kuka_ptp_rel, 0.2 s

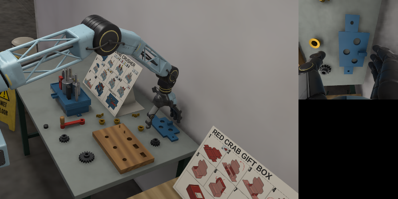R joints -8 73 3 55 -5 49 15, 940 143 52, 5 -1 -100, 100 -5 5, 140, tips 0 -82 176, 30 81 178, 0 81 178, -30 81 178. Torso joints 596. Base. Camera 86 -879 973, 51 69 -52, 83 -54 10

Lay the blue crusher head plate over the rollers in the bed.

PTP_REL {A1 -0.03, A2 0.63, A3 -0.03, A4 -0.51, A5 0.01, A6 -0.11, A7 0.00}
GRIP(139.6)
